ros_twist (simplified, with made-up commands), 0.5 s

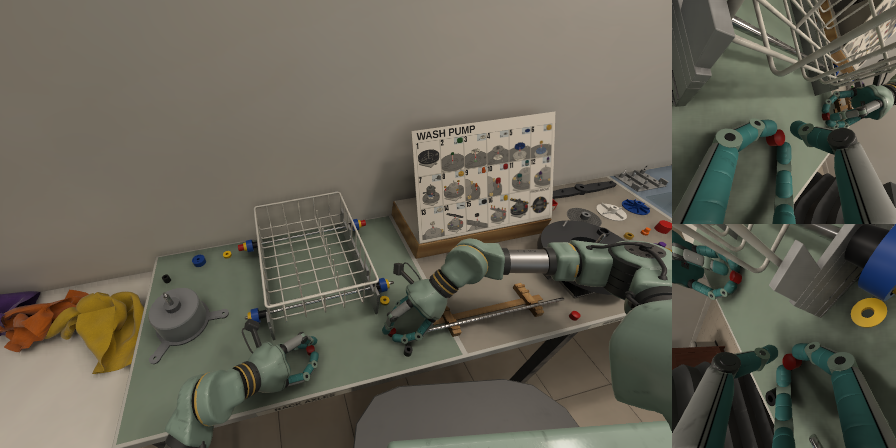R 397 38 882, -23 66 -72, 24 -68 -69, 20, tips 0 -17 147, 17 10 147, -16 9 148. L 366 231 884, 55 -68 -49, 31 -38 87, 20, tips 0 17 147, 16 -9 147, -17 -10 147. Base. Camera 42 176 1571, 72 -3 -69, -6 -100 -2

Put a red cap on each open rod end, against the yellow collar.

right_twist: {linear: {x: 0.026, y: -0.024, z: 0.052}, angular: {x: -0.24, y: 0.04, z: -0.67}}
right_gripper: {position: 0.000}
right_thumb: {thumb_x: 0.000, thumb_y: 0.009, thumb_z: -0.005}
right_index: {index_x: -0.012, index_y: -0.006, index_z: -0.006}
right_middle: {middle_x: 0.011, middle_y: -0.007, middle_z: -0.007}
left_twist: {linear: {x: -0.024, y: 0.109, z: 0.140}, angular: {x: 0.39, y: 0.24, z: -0.16}}
left_gripper: {position: 0.000}
left_thumb: {thumb_x: 0.000, thumb_y: -0.007, thumb_z: -0.004}
left_index: {index_x: -0.015, index_y: 0.009, index_z: -0.007}
left_middle: {middle_x: 0.012, middle_y: 0.007, middle_z: -0.005}
cmd_vel: {linear: {x: 0.000, y: 0.000}, angular: {z: 0.000}}
